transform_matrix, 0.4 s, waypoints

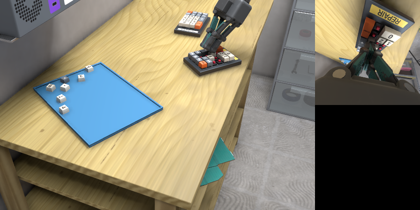R 627 -603 60, 40 40 -82, -72 70 -1, 0. Camera 555 317 539, 19 -77 -61, -97 -25 1
matrix: -0.568 -0.717 0.404 0.627 -0.593 0.697 0.403 -0.603 -0.571 -0.011 -0.821 0.060; gripper: 0.000

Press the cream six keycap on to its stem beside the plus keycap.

matrix: -0.561 -0.724 0.402 0.638 -0.588 0.690 0.421 -0.599 -0.582 0.000 -0.813 0.070; gripper: 0.025
